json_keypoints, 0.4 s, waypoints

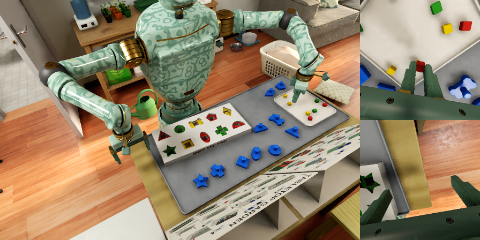R 439 -399 122, 0 0 -100, 1 -100 0, 110. L 502 398 62, -1 0 -100, 59 -81 0, 15. Base. Camera 959 -399 789, -63 26 -73, 46 88 -9
{"right": {"points": [439.4, -398.3, 241.8, 438.6, -333.7, 121.6, 440.1, -463.7, 122.0]}, "left": {"points": [502.2, 398.0, 182.4, 512.1, 384.0, 62.3, 491.2, 412.5, 62.5]}, "base": [0.0, 0.0, 0.000]}

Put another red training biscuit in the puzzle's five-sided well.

{"right": {"points": [439.5, -398.6, 241.6, 438.7, -334.0, 121.4, 440.2, -463.9, 121.8]}, "left": {"points": [451.4, 244.6, 196.7, 456.3, 228.3, 76.7, 444.6, 259.5, 76.6]}, "base": [0.0, -0.1, 0.000]}
